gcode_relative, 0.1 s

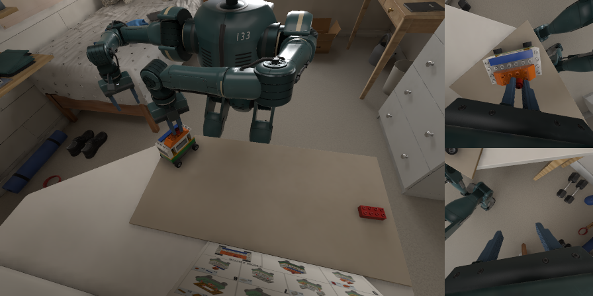R 259 -390 131, 0 0 -100, 77 -63 0, 69. L 356 -108 155, 0 1 -100, -72 69 1, 15. Base. Camera 744 225 653, -56 -25 -79, -32 95 -7

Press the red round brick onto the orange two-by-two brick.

T2 G91 G1 X-0.1 Y-1.1 Z-0.6 A0.0 B0.0 C0.0 S0.0
